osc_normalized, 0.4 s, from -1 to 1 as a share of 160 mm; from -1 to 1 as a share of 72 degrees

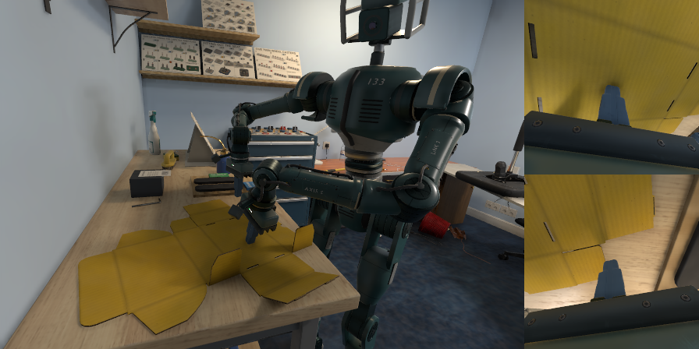R 356 -259 928, 2 0 -100, -5 -100 0, 0. L 467 -28 895, -2 -29 -96, -6 -96 29, 0. Base. Camera 840 460 1267, -61 -74 -29, -78 62 5

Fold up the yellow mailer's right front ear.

[0.008, -0.005, -0.004, 0.000, 0.000, 0.000, 1.00, 0.000, 0.000, 0.000, 0.000, 0.000, 0.000, 1.00, 0.000, 0.000, 0.000]
